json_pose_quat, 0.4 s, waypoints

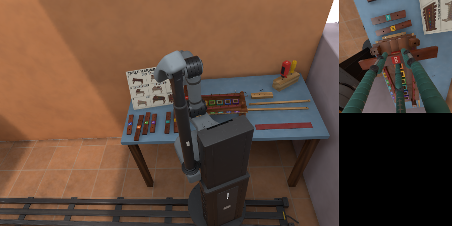R 425 8 245, 2 1 -100, 99 14 2, 49. Base. Camera -670 317 1329, 68 -11 -73, -32 -94 -15
{"arm": {"position": [0.425, 0.008, 0.245], "rotation": [0.001, 0.655, 0.755, 0.011], "gripper": 0.049}, "base": [0.000, 0.000, 0.000]}

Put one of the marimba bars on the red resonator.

{"arm": {"position": [0.421, -0.001, 0.227], "rotation": [0.001, 0.656, 0.755, 0.000], "gripper": 0.040}}
